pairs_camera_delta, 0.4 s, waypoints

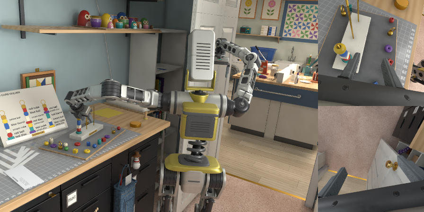R 385 -204 1913, -7 96 29, -100 -7 -1, 110. L -411 74 1657, 17 55 82, 94 17 -31, 47. Base. Camera 719, 7 -96 -29

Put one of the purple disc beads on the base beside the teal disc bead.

R: position x=-1 y=+0 z=+1 | L: position x=+99 y=+67 z=+87 rotation rx=+0.0 ry=+0.3 rz=-0.3 | base forward=+0 left=+0 turn_left=+0.0
